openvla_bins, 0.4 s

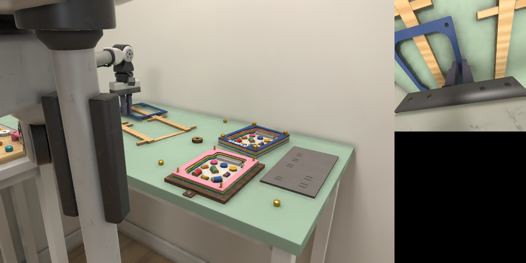R -280 -81 1219, 0 94 34, -73 24 -65, 11. Base. Camera 371, 1 -94 -35

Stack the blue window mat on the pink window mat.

135 113 111 128 135 130 14 128 128 128
